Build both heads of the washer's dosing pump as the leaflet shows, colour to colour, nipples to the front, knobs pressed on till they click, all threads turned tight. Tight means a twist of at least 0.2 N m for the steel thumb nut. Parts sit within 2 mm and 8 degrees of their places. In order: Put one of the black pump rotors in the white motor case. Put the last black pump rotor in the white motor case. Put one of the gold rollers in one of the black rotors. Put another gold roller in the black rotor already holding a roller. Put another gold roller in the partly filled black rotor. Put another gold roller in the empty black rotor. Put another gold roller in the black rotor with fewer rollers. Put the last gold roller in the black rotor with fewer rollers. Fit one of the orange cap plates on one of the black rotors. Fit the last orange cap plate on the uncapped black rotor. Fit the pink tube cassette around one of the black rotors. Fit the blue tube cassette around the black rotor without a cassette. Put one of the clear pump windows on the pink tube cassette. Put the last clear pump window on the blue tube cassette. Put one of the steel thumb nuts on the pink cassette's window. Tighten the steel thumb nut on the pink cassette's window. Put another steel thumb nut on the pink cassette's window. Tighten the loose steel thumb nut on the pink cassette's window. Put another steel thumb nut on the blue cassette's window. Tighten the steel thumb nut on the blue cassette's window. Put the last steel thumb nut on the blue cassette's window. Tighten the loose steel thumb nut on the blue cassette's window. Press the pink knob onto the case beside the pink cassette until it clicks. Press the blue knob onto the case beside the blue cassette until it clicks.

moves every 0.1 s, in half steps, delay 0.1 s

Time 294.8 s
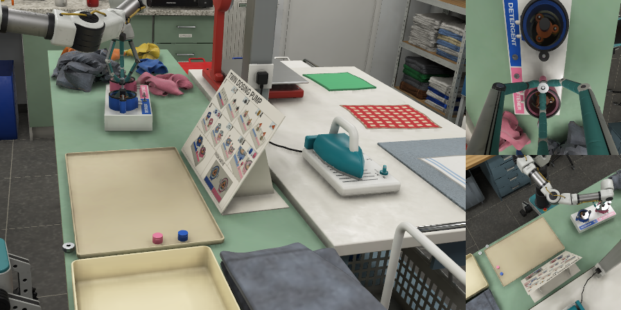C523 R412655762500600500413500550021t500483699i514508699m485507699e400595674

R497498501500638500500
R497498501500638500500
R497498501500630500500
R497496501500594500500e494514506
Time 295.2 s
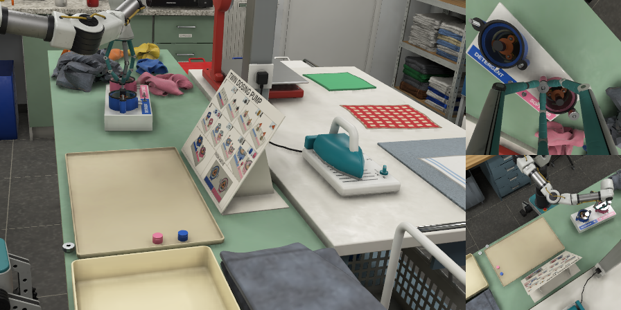C523 R412655762500600500475500597021t500484699i514508699m484507699e399597675

R497496501500550500500
Ri487494496
hold
hold
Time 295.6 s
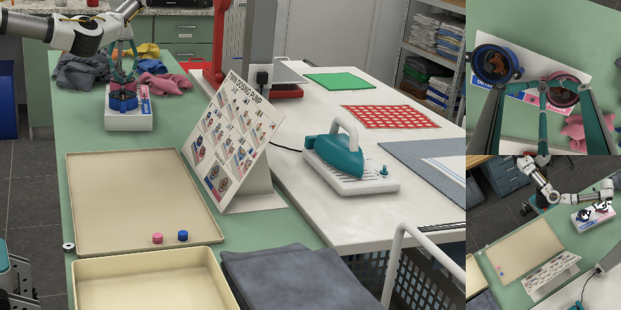C523 R412655762500600500497500600021t500484699i514508699m484508699e398598675

R497498501500492500500t500508498i490495497m511493496
R497498501500478500500t500503499i497498499m504498499
R497498501500442500500t500499500i501500500m499500500
R497498501500406500500t500499500i501501500m499501500
R497498501500380500500t500498500i502501500m499501500
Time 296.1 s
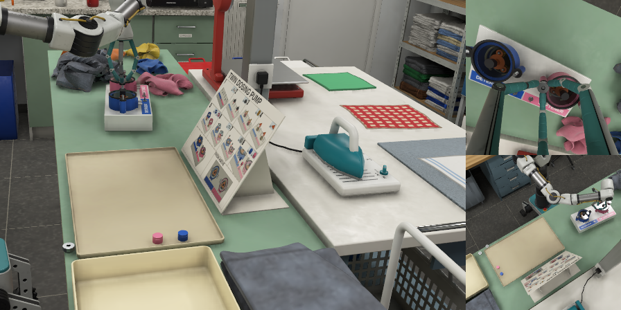C523 R412655762500600500478500597023t500482699i515509700m483508700e399597675

R497498501500368500500t500498500i502501500m499502500
R497498501500366500500t500497500i503501500m498502500
R497496501500366500500t500499500i503501500
R497498501500366500500t500499500i502501500m499501500
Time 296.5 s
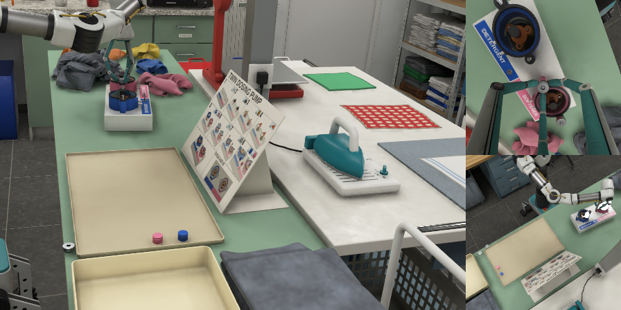C523 R412655762500600500417500556029t500479699i518510700m481510700e400594675

R497498501501366498500t500499500i501501500m500501500
R497498501501366498500
R496498500500366500500m500501500
R496498500500366500500e502494501
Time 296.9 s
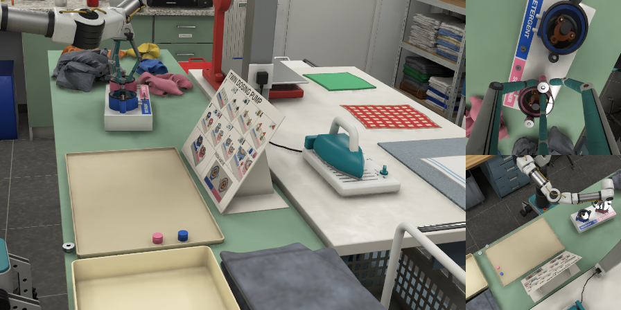C523 R412655762500600500402500481032t500478699i519511700m481511700e400592674

R497498501500366500500
R497498501500364500500t500499501
R497496501500364500500
R497496501500366500500
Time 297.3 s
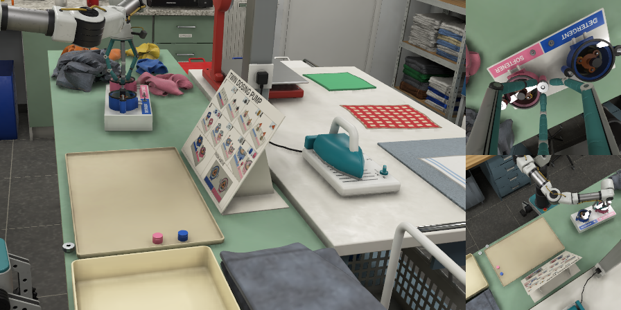C523 R412655762500600500445500417032t500477700i519511700m480511700e401590674

R497498501500366500500
R497500501500366500500
R497498501500366500500
R497498501500366500500
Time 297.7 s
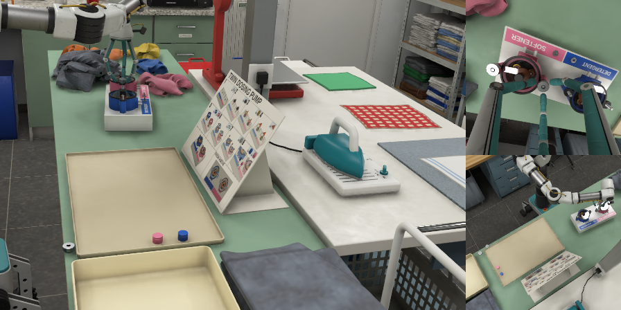C523 R412655762500600500520500402033t500477700i519511700m480511700e401588674

R497496501502366501500
R497498501502366501500
R497498501500366500500
R496498502500364500500
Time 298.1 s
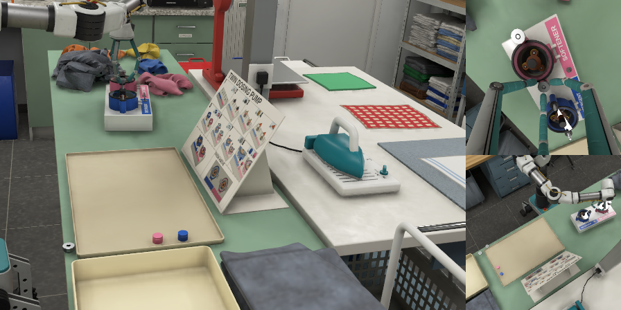C523 R412655762500600500583500445033t500477700i519511700m480511700e401587674

R496498502500364500500
R497498501500366500500e499502502
R497498501500366500500
R497498501500366500500
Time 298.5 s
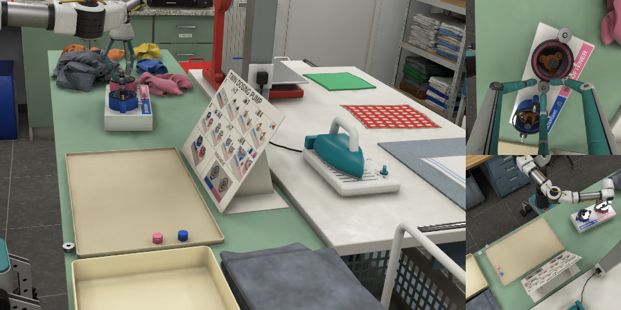C523 R412655762500600500598500520033t500477700i519511700m480511700e401586674

R497498501500372500500
R497498501500410500500
R497498501500452500500
hold
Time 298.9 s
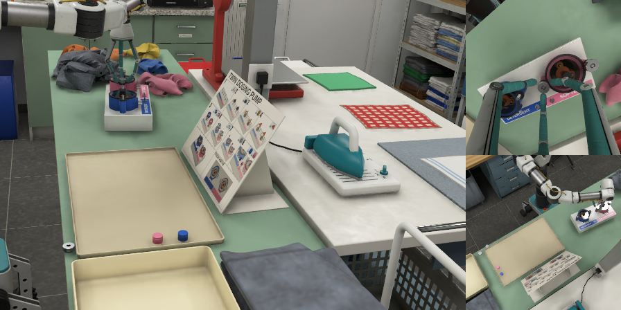C523 R412655762500600500564500576033t500477700i519511700m480511700e401585674

hold
hold
Rt500504500i497498500m503498500
Rt500506500i495497500m505497500
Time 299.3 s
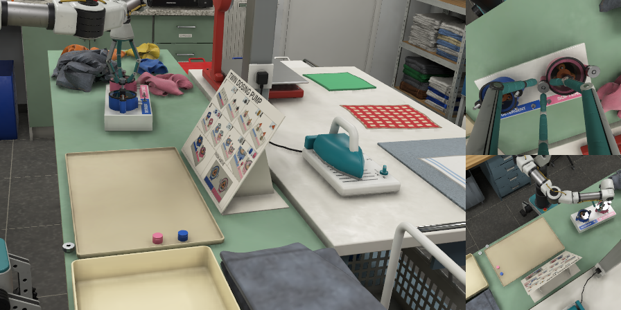C523 R412655762500600500562500579031t500478700i519511700m481511700e401585674

Rt500506500
Rt500506500i495497500m505497500
Rt500503499i497498499m503498499
Rt500507497i492495497m508495497
R497498501t500511496i487493495m514492495
Rt500512496i485492494m515491494
R497496501500506500500
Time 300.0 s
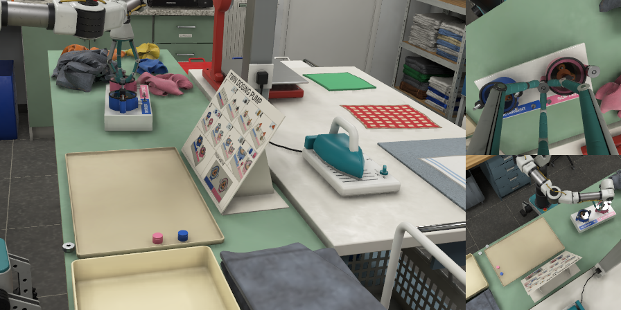C523 R412655762500600500562500579021t500484699i515508699m485509700e401585674

R497496501500544500500
R497496501500586500500i486493495
R497496501500620500500
R497496501500632500500
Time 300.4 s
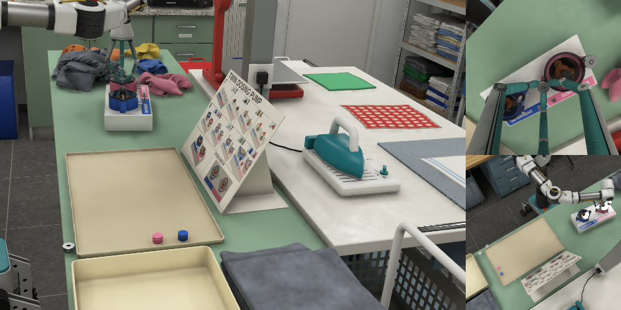C523 R412655762500600500587500549020t500484699i515508699m485509700e401586674

R496496500498636499500
R496496500498636499500
R496498500498636499500i485494494
R498498499500636500500e498514499
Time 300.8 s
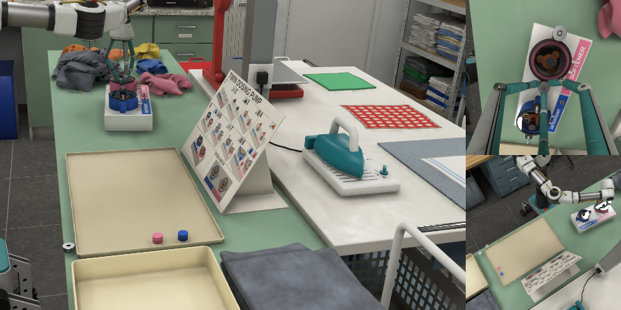C523 R412655763500600500596500472020t500484699i515508699m486510700e401586674

R497496498500636500500t500510497i484495495m513489495
R497496498500636500500
R497496498498636499500
R496496500498636499500
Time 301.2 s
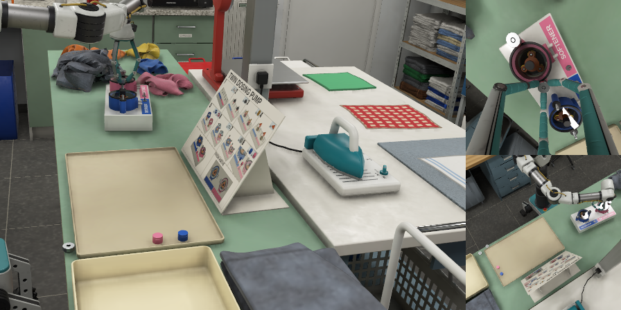C523 R412655763500600500548500412020t500484699i515508699m486509700e401588674

R496498500498636499500
R496498500500636500500
R496496500500636500500e496516502
R496496500500636500500
